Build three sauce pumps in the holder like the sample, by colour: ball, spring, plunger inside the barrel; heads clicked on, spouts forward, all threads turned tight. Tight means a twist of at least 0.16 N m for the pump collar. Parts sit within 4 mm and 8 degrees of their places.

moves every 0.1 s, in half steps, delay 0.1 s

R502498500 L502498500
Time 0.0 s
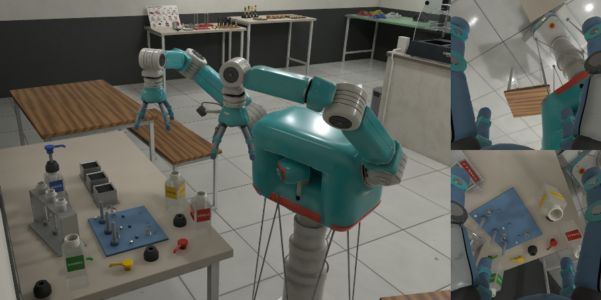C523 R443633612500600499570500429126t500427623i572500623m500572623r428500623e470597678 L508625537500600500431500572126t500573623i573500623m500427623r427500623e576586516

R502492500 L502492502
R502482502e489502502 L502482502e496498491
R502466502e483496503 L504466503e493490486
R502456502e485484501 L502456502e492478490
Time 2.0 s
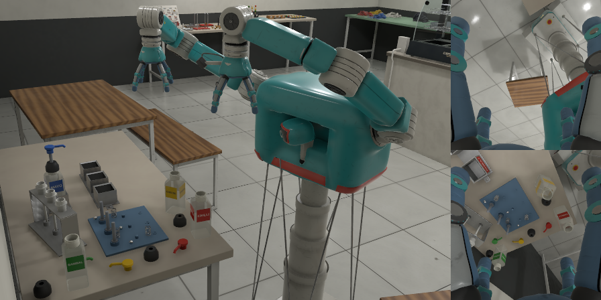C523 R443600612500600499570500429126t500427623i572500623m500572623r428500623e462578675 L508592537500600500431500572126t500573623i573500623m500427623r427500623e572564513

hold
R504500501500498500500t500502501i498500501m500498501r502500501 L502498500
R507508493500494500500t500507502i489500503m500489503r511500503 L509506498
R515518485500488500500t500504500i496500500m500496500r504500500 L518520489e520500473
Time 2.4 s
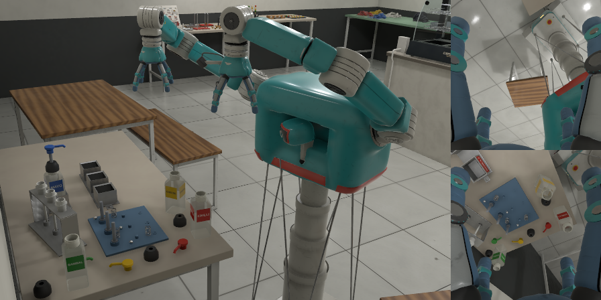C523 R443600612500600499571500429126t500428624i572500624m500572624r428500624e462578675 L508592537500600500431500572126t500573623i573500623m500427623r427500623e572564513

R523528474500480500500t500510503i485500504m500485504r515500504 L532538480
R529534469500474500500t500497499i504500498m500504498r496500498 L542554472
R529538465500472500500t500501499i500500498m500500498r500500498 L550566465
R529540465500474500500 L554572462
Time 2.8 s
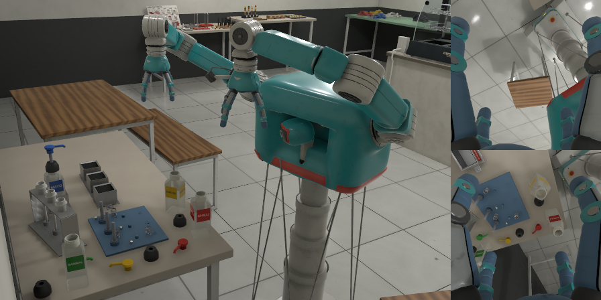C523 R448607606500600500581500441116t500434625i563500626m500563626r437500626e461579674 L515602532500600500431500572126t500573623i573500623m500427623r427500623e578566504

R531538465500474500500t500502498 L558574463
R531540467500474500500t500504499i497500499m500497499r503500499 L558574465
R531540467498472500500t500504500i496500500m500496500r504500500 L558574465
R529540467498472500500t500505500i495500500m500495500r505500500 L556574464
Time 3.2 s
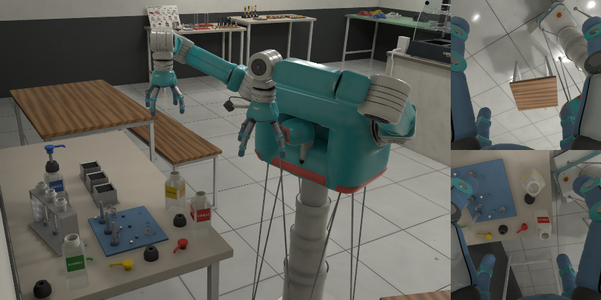C523 R454617598500600500591500458113t500436623i563500623m500563623r437500623e458581669 L527619523500600500431499572126t500573623i573500623m500427623r427500623e589574490

R529538467500474500500i495500500m500495500r505500500 L551566467e552526465
R529538467500474500500t500508500i495500500m500495500r505500500 L542554474498500500500
R529538467500474500500t500502500i495500500m500495500r505500500 L530536481
R529540467500474500500t500507500i495500500m500495500r505500500 L518520489
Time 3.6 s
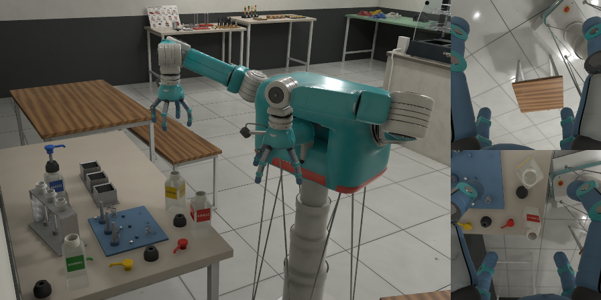C523 R460626591500600500598500478101t500443623i557500623m500557623r443500623e456583663 L537633517500600500431500572126t500573623i573500623m500427623r427500623e600580482

R529540465500474500500t500506500i495500500m500495500r505500500
R531540467500474500500t500507500i495500500m500495500r505500500 L502500500
R531540467498472500500t500506500i495500500m500495500r505500500
R529538467498472500500t500505500i495500500m500495500r505500500
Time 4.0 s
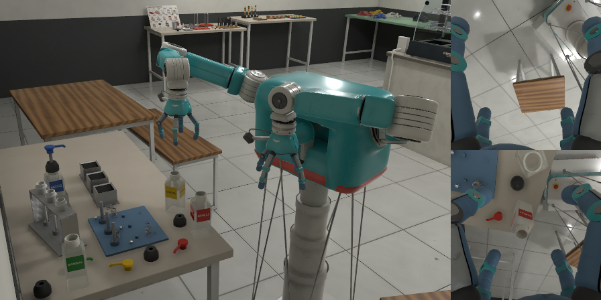C523 R467635583500600500600500498089t500450623i552500623m500552623r448500623e454586655 L539634516500600500431500572126t500573623i573500623m500427623r427500623e602581481

R529538467500474500500t500505500i495500500m500495500r505500500
R529540467500474500500t500504500i495500500m500495500r505500500
R529540467500474500500t500505500i495500500m500495500r505500500e498514457
R529540467500474500500i495500500m500495500r505500500
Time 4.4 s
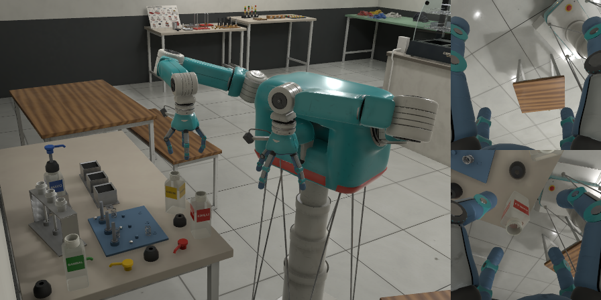C523 R473645576500600500598500518078t500455623i546500623m500546623r454500623e452591647 L539634515500600500431500572126t500573623i573500623m500427623r427500623e602581481

R531538467500474502500t500504500i495500500m500495500r505500500
R531540467500472500500t500505500i495500500m500495500r505500500
R529538467498472500500t500505500i495500500m500495500r505500500
R529540467498474500500t500505500i495500500m500495500r505500500
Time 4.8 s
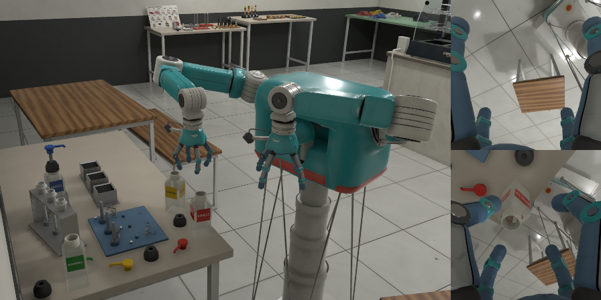C523 R479654568500600500593500538067t500461623i541500623m500541623r459500623e452595637 L539634516500600500431500572126t500573623i573500623m500427623r427500623e602581481

R529540465500474500500t500505500i495500500m500495500r505500500
R529538469500476500500t500505500i495500500m500495500r505500500
R520532480500482500500t500504500i495500500m500495500r505500500
R510522490500490500500t500503499
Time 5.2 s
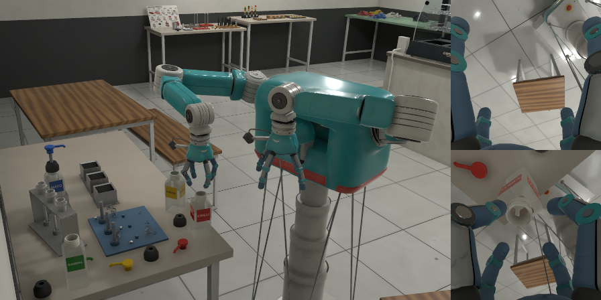C523 R485663561500600500584500554056t500466623i536500623m500536623r464500623e454600627 L539634515500600500431500572126t500573623i573500623m500427623r427500623e602581481

R505510497t500512496i483500495m500482495r518500495
R502500500t500502499i497500499m500497499r503500499
Rt500498501i501500501m500501501r499500501
Ri506500502
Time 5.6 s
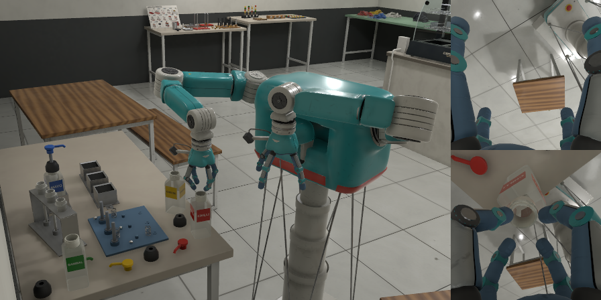C523 R485665560500600501583500556040t500473621i526500621m500526621r474500621e454603625 L539634516500600500431500572126t500573623i573500623m500427623r427500623e602581481

Rm500504501r496500501
hold
R502494502 L502496500
L504494501
hold
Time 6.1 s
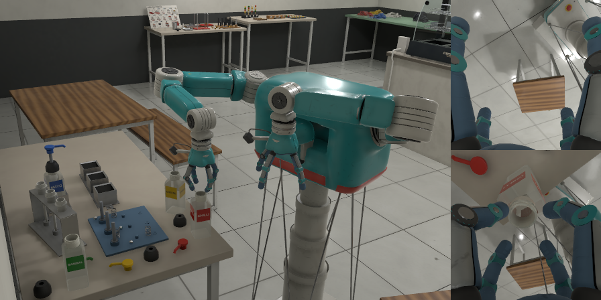C523 R485665560500600500583500556050t500468623i531500623m500532623r468500623e454602625 L539634515500600500431500572126t500573623i573500623m500427623r427500623e602581481

L502496502
hold
hold
R502504498
R501514496
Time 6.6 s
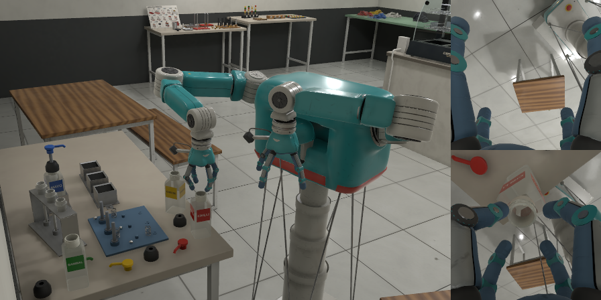C523 R485665560500600500583500556050t500468623i532500623m500532623r468500623e454602625 L539634515500600500431500572126t500573623i573500623m500427623r427500623e603581481

R499526496498500500500
R500534498t500502500i499500500m500499500r501500500
R502534500t500505500i495500500m500495500r505500500
R502528500t500505500
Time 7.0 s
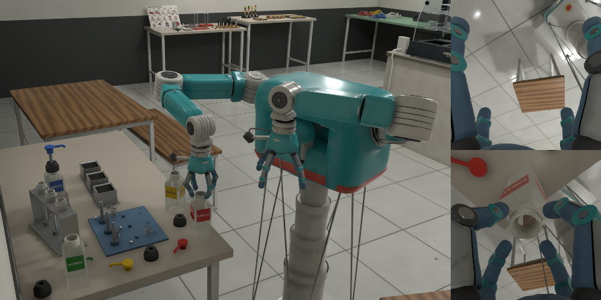C523 R485671559500600500583500556049t500469623i531500623m500531623r469500623e454606624 L539634516500600500431500572126t500573623i573500623m500427623r427500623e603581481

R502516500t500505500i495500500
Rt500505500i495500500m500495500r505500500
Rt500505500i495500500
Rt500505500i495500500m500495500r505500500
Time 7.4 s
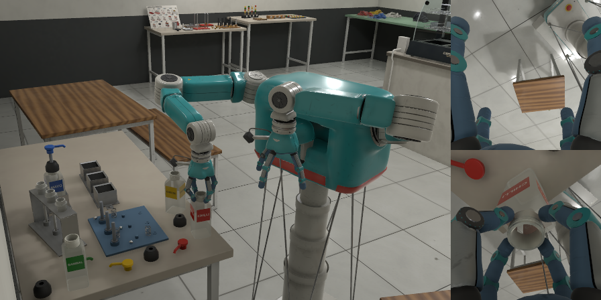C523 R485675559500600500583500556037t500476623i525500623m500526623r474500623e454608624 L539634516500600500431500572126t500573623i573500623m500427623r427500623e603581481

Rt500505500i495500500m500495500r505500500
Rt500503500i495500500m500495500r505500500
Rt500500499i500500499m500501500r505500500
Rt500505497i493500497m500493497r506500497
Rt500511495i486500494m500486494r513500494
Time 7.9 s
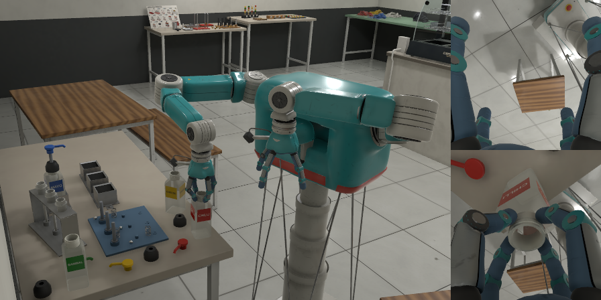C523 R485674559500600500583500556031t500478624i523500624m500523624r478500624e454608624 L539634516500600500431500572126t500573623i573500623m500427623r427500623e603581481

R502488502t500513495i482500492m500483492r515500492
R500476502t500510496i485500494m500486494r513500494
R492462500m500486494
R481454502500498502500
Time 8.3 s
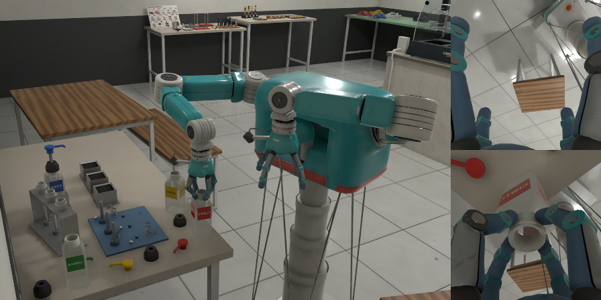C523 R485672559500600500583500556029t500480623i521500623m500522623r479500623e454607624 L539634515500600500431500572126t500573623i573500623m500427623r427500623e603581481

R456454508
R428458512500498500500
R406466520500496500500
R397478525500494500500
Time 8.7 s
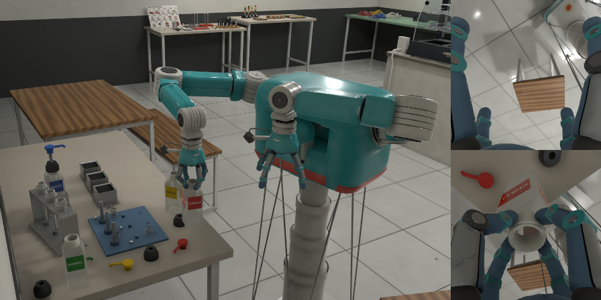C523 R476663560500600500582500557029t500480623i522500623m500522623r479500623e453602629 L539634515500600500431500572126t500573623i573500623m500427623r427500623e603581481

R396484531
R397486535502496500500
R398488541502494500500
R398488543500494502500
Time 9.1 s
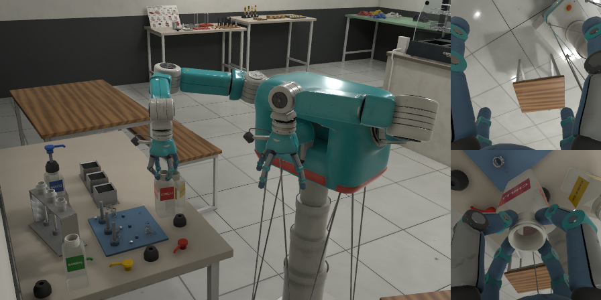C523 R453660567500600500580500560029t500480623i522500623m500522623r479500623e451601639 L539634516500600500431500572126t500573623i573500623m500427623r427500623e603581481

R401488548500496502500e499490536
R404488554500496500500
R407486559500496500500
R408486563500494500500
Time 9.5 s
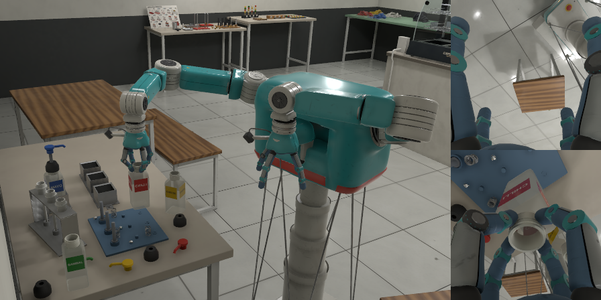C523 R431658577500600500578500563029t500480623i522500623m500522623r479500623e450600647 L539634515500600500431500572126t500573623i573500623m500427623r427500623e603581481

R412486566500494502500
R415486571500496502500
R420486574500496502500
R423488579502494500500
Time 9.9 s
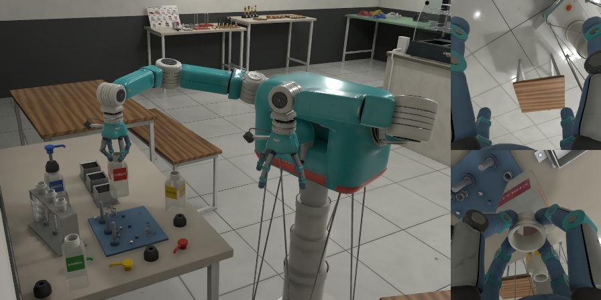C523 R411655591500600500575500566029t500480623i522500623m500522623r479500623e450601653 L539634515500600500431500572126t500573623i573500623m500427623r427500623e603581481

R433490572
R443492560500496500500
R461500541
R481512523
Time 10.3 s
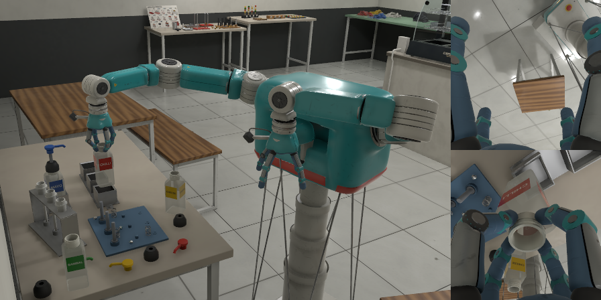C523 R396654606500600500573500568029t500480623i522500623m500522623r479500623e450601655 L539634516500600500431500572126t500573623i573500623m500427623r427500623e603581481

R494512509
Rm501486494
R502498500500500502500m501486494
Rm501486494
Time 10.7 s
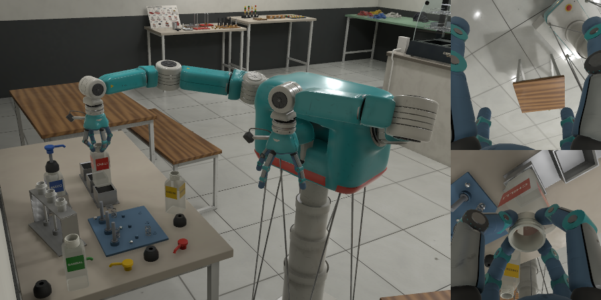C523 R393656609500600500573500569029t500480623i522500623m500522623r479500623e450603655 L539634516500600500431500572126t500573623i573500623m500427623r427500623e603581481

Rm501486494
Rm502486494
R504502501m502486494
R508510502m502486494
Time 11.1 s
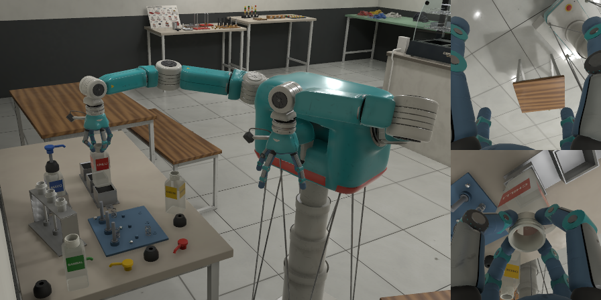C523 R394656609499600500573501569029t500480623i522500623m500522623r479500623e450603655 L539634515500600500431500572126t500573623i573500623m500427623r427500623e603581481

R510518502m502486494
R507522504m502486494
R504530503m502486494
R502538500m502486494
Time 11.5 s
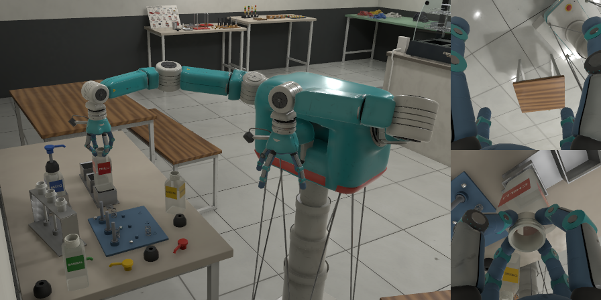C523 R395661609499600500573501569029t500480623i522500623m500522623r479500623e450604657 L539634516500600500431500572126t500573623i573500623m500427623r427500623e603581481

R502542500m502486494
R502542500m502486494
R502534502m502486494
R502522502m502486494
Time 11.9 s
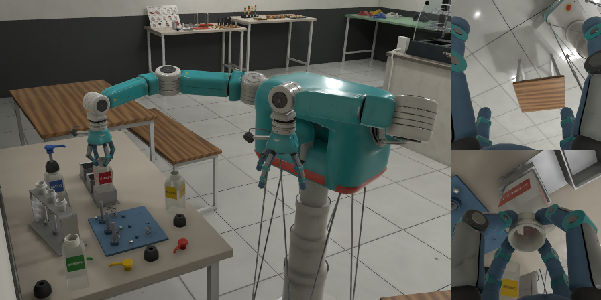C523 R395671609500600500573500569029t500480623i522500623m500522623r479500623e450608657 L539634516500600500431500572126t500573623i573500623m500427623r427500623e603581481

R502510500m502486494
R502502500m502486494
Rm502486494
Rm502486494
Rt500508496i487500494m502488495r511500495
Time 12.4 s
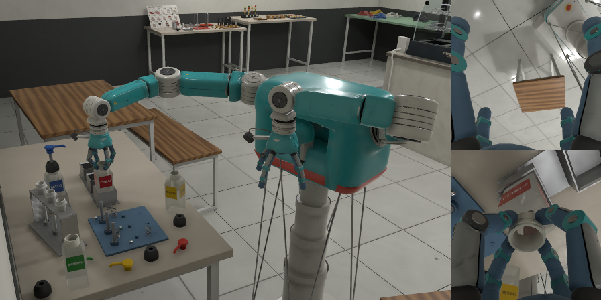C523 R395673609499600500573500569029t500480623i522500623m500522623r479500623e450610656 L539634516500600500431500572126t500573623i573500623m500427623r427500623e603581481

Rt500504499i494500498m501494498r505500498
R502496500500502500500t500499500i501500500m500501500r499500500
Rt500498500i502500500m500502500r498500500
R502496500500500500500t500497500i503500500m500503500r497500500
R500488500500498500500t500496500i504500500m500504500r497500500
R502474500t500494500i505500500m500505500r495500500
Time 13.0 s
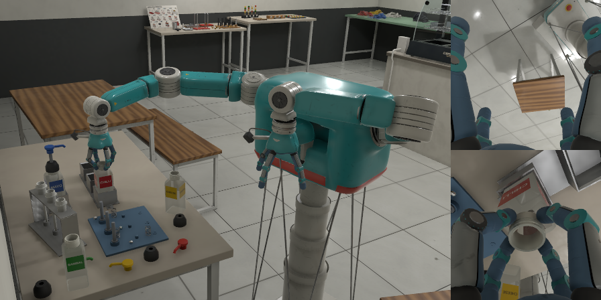C523 R395673609500600500573500568034t500477623i524500623m500524623r477500623e450610656 L539634516500600500431500572126t500573623i573500623m500427623r427500623e603581481

R506456501500494500500m500503500
R512442500500486500500t500498500i501500500m500501500r498500500
R532452494500466500500t500498500i502500500m500501500r498500500
R553476490500442500500i501500500r498500500
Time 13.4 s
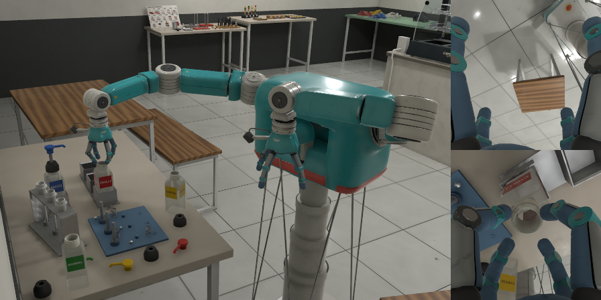C523 R396665609499600500569500572043t500472623i528500623m500528623r473500623e450606658 L539634516500600500431500572126t500573623i573500623m500427623r427500623e603581481

R568492487500426498500
R574496486500418498500t500499500i501500500m500501500r498500500
R574498486500416498500m500501500e508486530
R574500486500416498500t500499500i501500500m500501500e506488522
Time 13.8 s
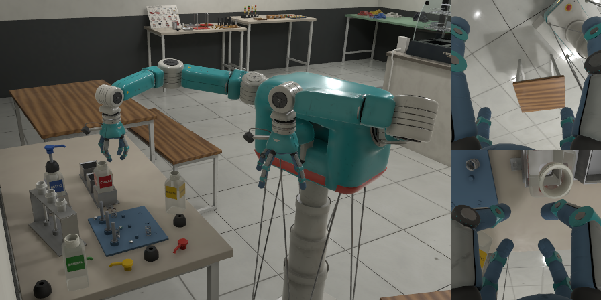C523 R409662606499600500525500597045t500471623i529500623m500529623r471500623e451603665 L539634516500600500431500572126t500573623i573500623m500427623r427500623e603581481

R574500484500416498500e505494517
R574500484498418498500i501500500m500501500r499500500e504496513
R574500484498418498500
R576500484500416500500t500499500i501500500m500501500
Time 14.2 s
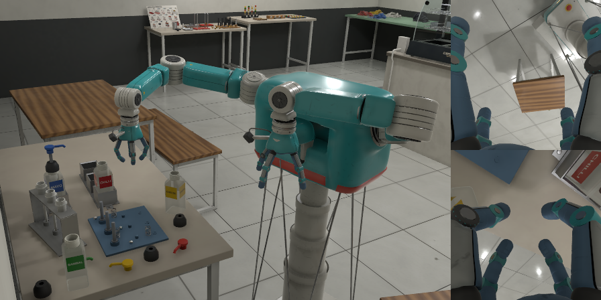C523 R425663602500600500463500593047t500470623i530500623m500530623r470500623e453601669 L539634516500600500431500572126t500573623i573500623m500427623r427500623e602581481

R574500486500416500500
R572500486500418498500i501500500m500501500r499500500
R574500484500416498500
R574500484500416498500m500501500
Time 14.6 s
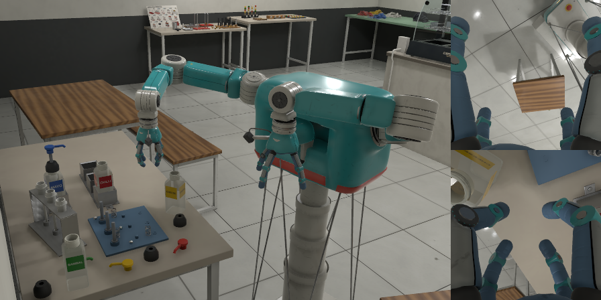C523 R441664599499600500415499553048t500469623i531500623m500531623r469500623e453601670 L539634516500600500431500572126t500573623i573500623m500427623r427500623e602581481

R572498486500420498500e497498485
R568498487500424498500e497496485
R553502490500442500500
R532508494500466500500
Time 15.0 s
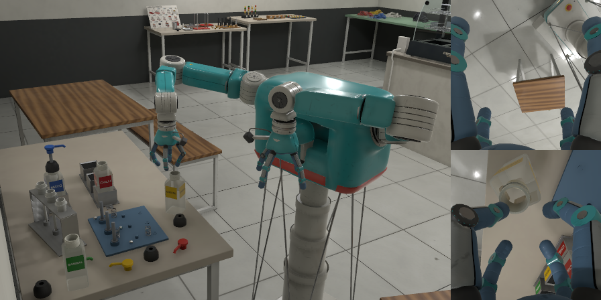C523 R457664595500600500400500496049t500469623i531500623m500531623r469500623e452601667 L539634516500600500431500572126t500573623i573500623m500427623r427500623e603581481

R515506499498484498500
hold
R500498500500500500500
R500498500
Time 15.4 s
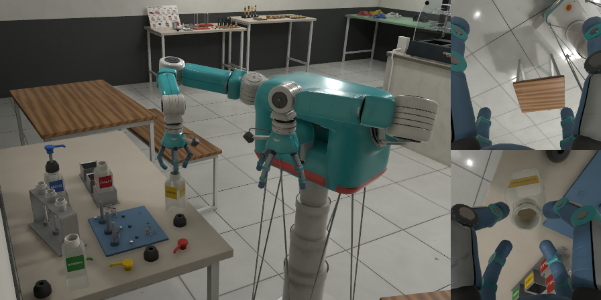C523 R461666595500600500402500479049t500469623i531500623m500532623r469500623e452602666 L539634516500600500431500572126t500573623i573500623m500427623r427500623e603581481

hold
R500504502
R498512502
R498524500
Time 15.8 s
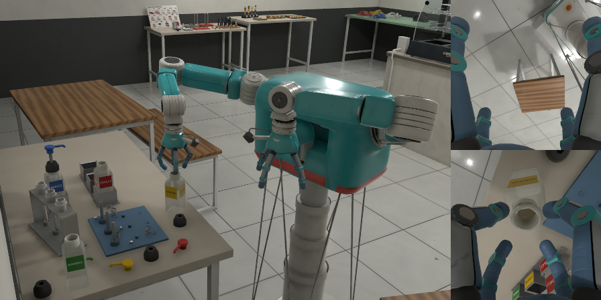C523 R461666595500600500402500479049t500469623i531500623m500532623r469500623e452602666 L539634516500600500431500572126t500573623i573500623m500427623r427500623e603581481

R500532500t500502500i498500500m500498500r501500500
R502532502t500505500i494500500m500495500r505500500
R502524502t500505500
R502512500t500505500i494500500m500495500r505500500
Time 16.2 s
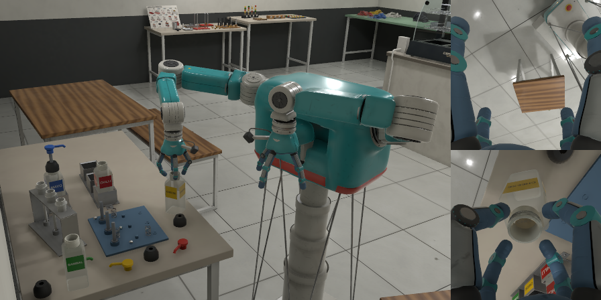C523 R460673594500600500402500479046t500471623i530500623m500530623r470500623e451605665 L539634516500600500431500572126t500573623i573500623m500427623r427500623e603581481

R502502500t500505500i494500500m500495500r505500500
Rt500505500i494500500m500495500r505500500
Rt500505500i494500500m500495500r505500500
Rt500501500i500500499m500495500r505500500
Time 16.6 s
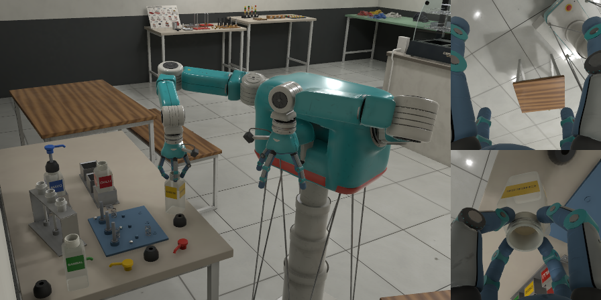C523 R460675594500600500402500479034t500477623i523500624m500524623r475500623e451606665 L539634515500600500431500572126t500573623i573500623m500427623r427500623e603581481

Rt500502499i497500499m500498499r502500499
Rt500507497i489500496m500491496r509500496
Rt500513494i482500492m500484492r516500492
Rt500515493i479500489m500480490r520500490
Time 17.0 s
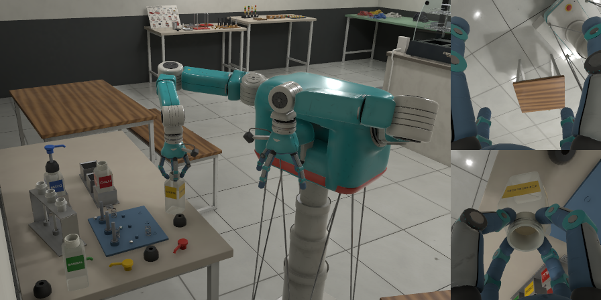C523 R460674594500600500402500479032t500477624i522500623m500523624r477500623e451606665 L539634516500600500431500572126t500573623i573500623m500427623r427500623e603581481

R500488500i480500490m500481491
R500476500r519500491
R496466507500506500500
R489462514500512500500
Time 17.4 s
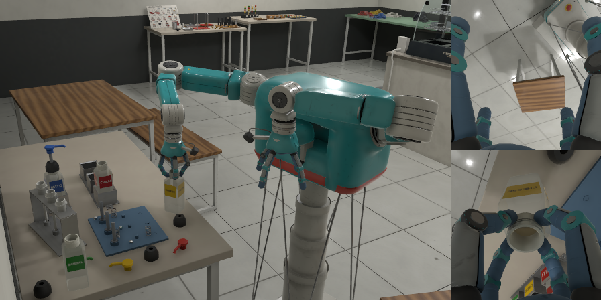C523 R460672594500600500402500479029t500479623i520500623m500521622r478500622e451605665 L539634516500600500431500572126t500573623i573500623m500427623r427500623e603581481

R473468531500528500500
R453476552500546502500
R438482567500560500500
R426480573500570500500
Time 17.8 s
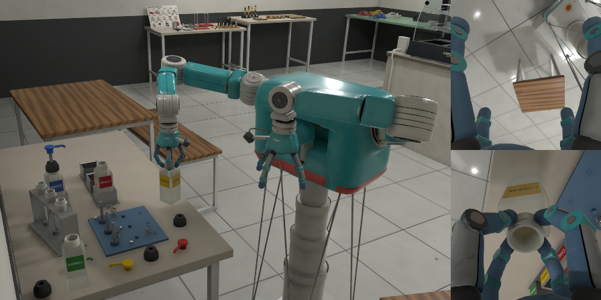C523 R454666601500600500400500500029t500479623i520500623m500521622r478500622e454601673 L539634515500600500431500572126t500573623i573500623m500427623r427500623e603581481

R419480572500576500500
R415478567500578502500
R410478562502578502500e515482525
R407478557502578500500
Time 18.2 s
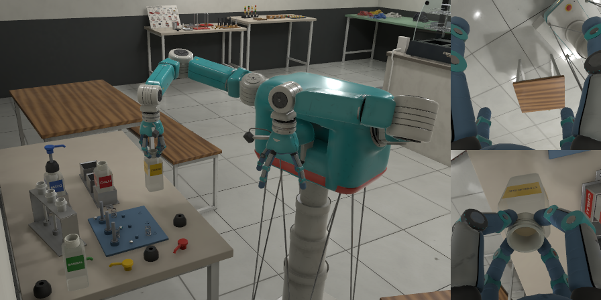C523 R437663616500600500415500552029t500479623i520500623m500521622r478500622e459598684 L539634516500600500431500572126t500573623i573500623m500427623r427500623e603581481

R405478549500576500500
R402480544500576502500
R397478537502578502500
R398480529502576502500
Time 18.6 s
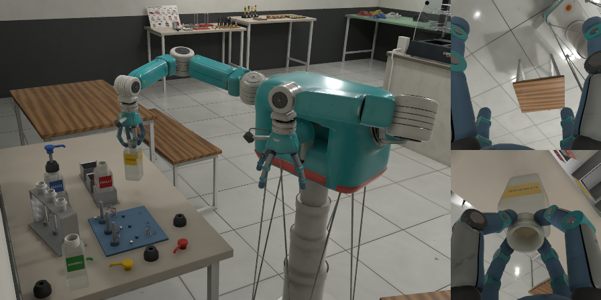C523 R416658627500600500458500591029t500479623i520500623m500521622r478500622e459597685 L539634516500600500431500572126t500573623i573500623m500427623r427500623e603581481

R398482521500572502500
R399484515500570502500
R410486511502562502500
R425490508502550502500
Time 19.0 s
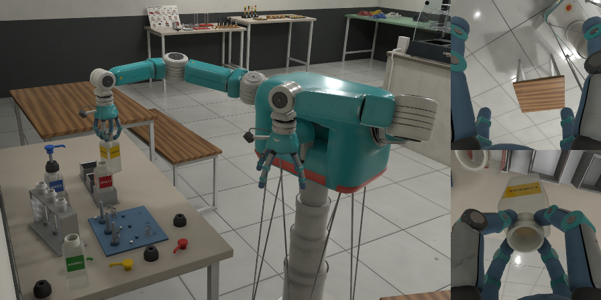C523 R394655632500600499513501599029t500479623i520500623m500521622r478500622e454601673 L539634516500600500431500572126t500573623i573500623m500427623r427500623e603581481

R444496505500538502500
R467508504502524502500
R487514504502510500500
R497508504
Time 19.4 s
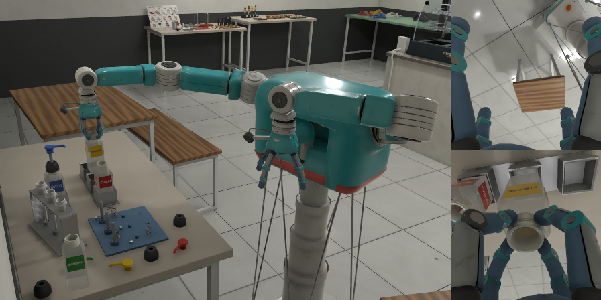C523 R381655633500600500541500591029t500479623i520500623m500521622r478500622e450604656 L539634515500600500431500572126t500573623i573500623m500427623r427500623e603581481

R500500502500500502500
hold
R502496502
hold
